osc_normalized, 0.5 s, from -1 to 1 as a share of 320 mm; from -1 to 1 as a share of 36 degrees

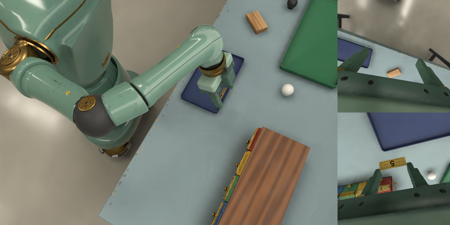R 646 -95 96, 31 -5 -95, 14 99 0, 59. L 456 204 207, 0 0 -100, 0 100 0, 110. Base. Camera 700 -479 844, -22 34 -91, 93 36 -9

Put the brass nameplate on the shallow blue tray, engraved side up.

[-0.092, 0.243, -0.160, 0.042, 0.360, -0.004, 0.01, 0.000, 0.000, 0.000, 0.000, 0.000, 0.000, -1.00, 0.000, 0.000, 0.000]
